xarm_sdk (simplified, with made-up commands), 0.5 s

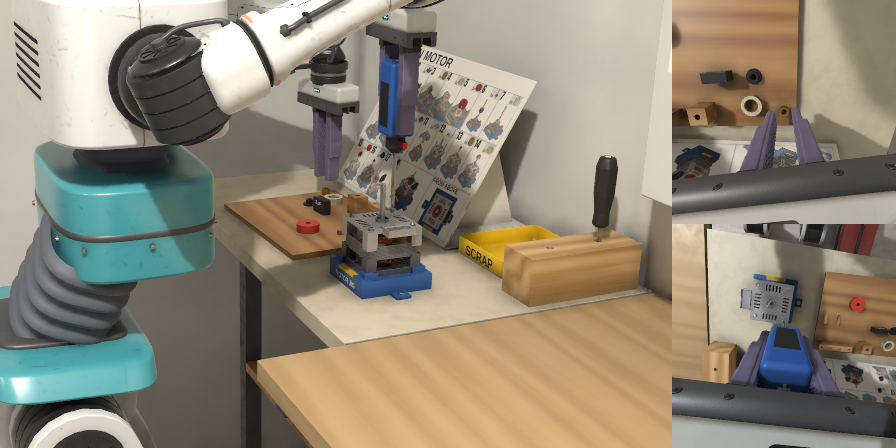R 454 40 229, 0 0 -100, 1 100 0, 42. L 512 409 54, 0 0 -100, -18 98 0, 23. Base. Camera -267 -1302 575, 40 86 -31, 91 -42 2
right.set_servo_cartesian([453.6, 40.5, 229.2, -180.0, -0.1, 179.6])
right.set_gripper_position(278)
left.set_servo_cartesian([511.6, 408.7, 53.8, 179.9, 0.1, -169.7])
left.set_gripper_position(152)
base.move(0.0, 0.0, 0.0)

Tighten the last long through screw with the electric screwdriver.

right.set_servo_cartesian([453.4, 40.4, 219.1, -180.0, 0.0, 179.6])
right.set_gripper_position(185)
left.set_servo_cartesian([511.7, 408.7, 53.6, 179.9, 0.1, -169.7])
base.move(-0.1, 0.0, 0.0)
